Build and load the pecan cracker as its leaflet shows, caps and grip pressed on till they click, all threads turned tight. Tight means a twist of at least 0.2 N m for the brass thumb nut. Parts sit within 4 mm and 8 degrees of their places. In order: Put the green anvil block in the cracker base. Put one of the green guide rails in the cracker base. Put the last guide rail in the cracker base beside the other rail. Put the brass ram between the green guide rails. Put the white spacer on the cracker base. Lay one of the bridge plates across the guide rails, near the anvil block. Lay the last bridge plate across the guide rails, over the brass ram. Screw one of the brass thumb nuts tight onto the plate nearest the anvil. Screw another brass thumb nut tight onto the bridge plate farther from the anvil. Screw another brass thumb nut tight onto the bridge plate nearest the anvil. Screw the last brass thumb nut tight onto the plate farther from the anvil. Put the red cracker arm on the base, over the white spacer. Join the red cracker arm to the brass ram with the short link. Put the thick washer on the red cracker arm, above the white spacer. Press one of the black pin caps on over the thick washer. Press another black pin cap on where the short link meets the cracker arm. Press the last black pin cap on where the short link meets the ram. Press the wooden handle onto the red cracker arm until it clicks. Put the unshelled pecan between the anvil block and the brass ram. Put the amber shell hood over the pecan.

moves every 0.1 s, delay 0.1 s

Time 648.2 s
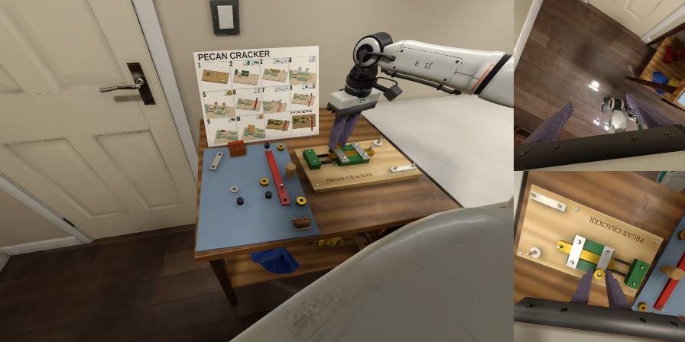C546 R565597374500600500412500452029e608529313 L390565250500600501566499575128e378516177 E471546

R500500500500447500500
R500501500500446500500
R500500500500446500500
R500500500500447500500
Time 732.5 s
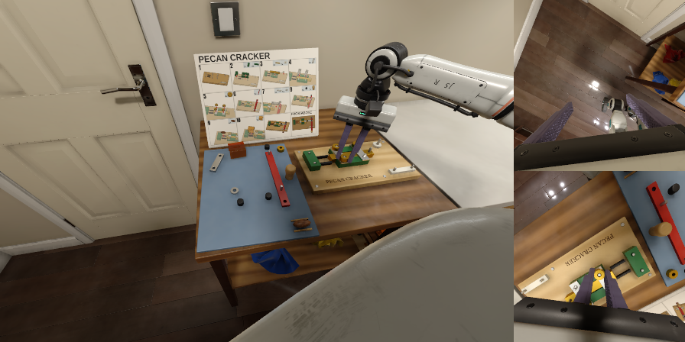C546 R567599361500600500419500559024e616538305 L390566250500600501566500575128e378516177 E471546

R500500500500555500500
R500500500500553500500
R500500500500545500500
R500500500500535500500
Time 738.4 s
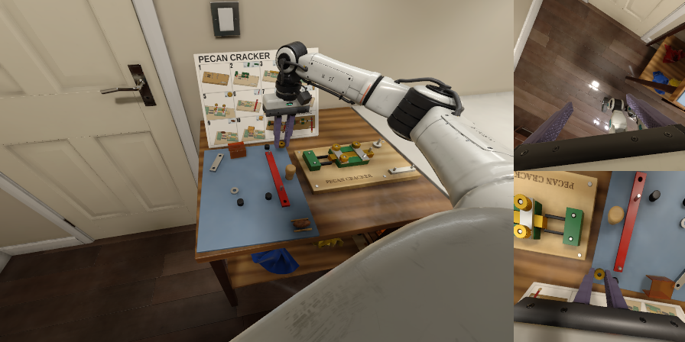C546 R522602383500600500404500472024e576545332 L390566250500600501566500575128e378516177 E471546

R511475496500458500500
R518476494500458500500
R525479493500459500500
R529485492499459500500
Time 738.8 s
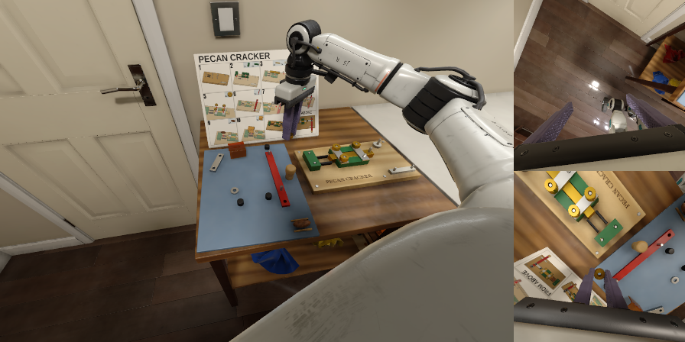C546 R528592381500600501440500420024e580540331 L390566250500600501566500575128e378516177 E471546

R531490491499458499500
R532495490500458499500
R533498490500458500500
R533499490499458500500
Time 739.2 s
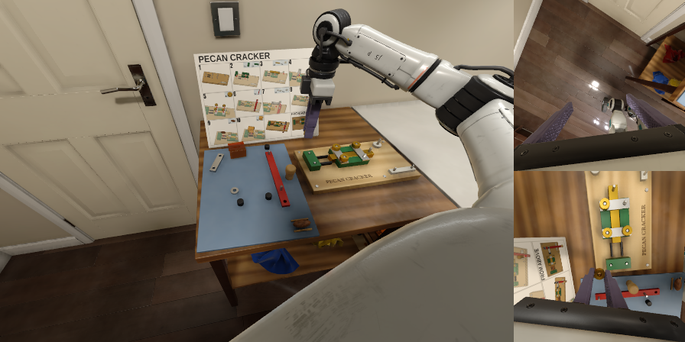C546 R542588377500600501501501400024e592539326 L390566250500600501566499575128e378516177 E471546

R533500490499458500500
R533500490499458500500
R533500490500458499500
R533500490500458499500
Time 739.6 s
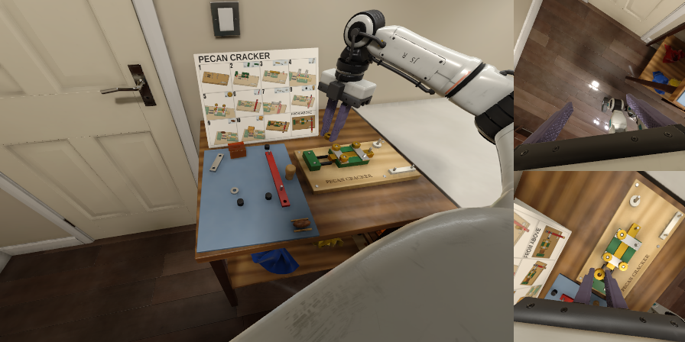C546 R557588373499600500561500421024e603538318 L390566250500600501566499575128e378516177 E471546

R533500490499458500500
R533500491499459500500
R531501491500463500500
R529502492500468499500
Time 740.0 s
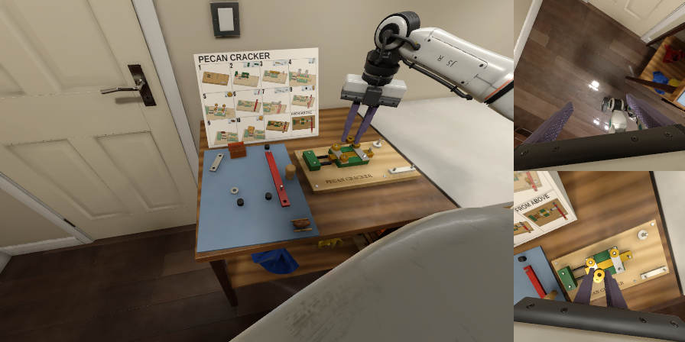C546 R572588368500600500596500472024e613537309 L390566250500600501566499575128e378516177 E471546

R525502493500477499500
R521503493500486500500
R516505495500494500500
R511507497
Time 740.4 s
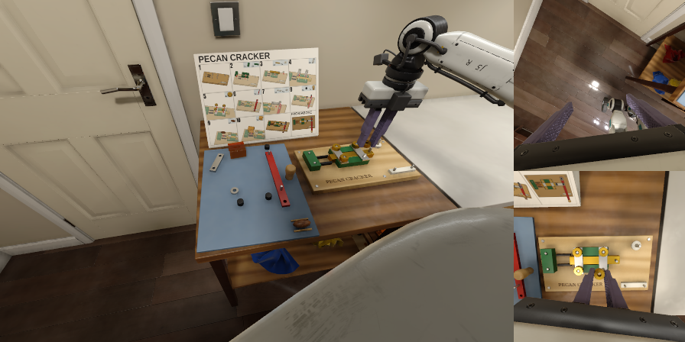C546 R582589365500600500600500502024e619536302 L390566250500600501566499575128e378516177 E471546

R506508498
R502508499
R500507500
R500505500
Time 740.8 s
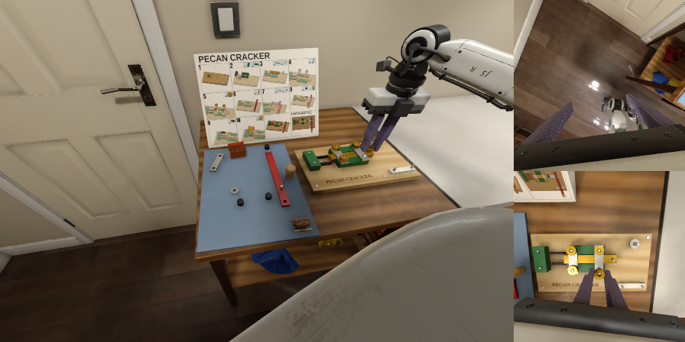C546 R584593364500600500600500503024e620536299 L390566250500600501566500575128e378516177 E471546

R500503500
hold
hold
hold
R500502500
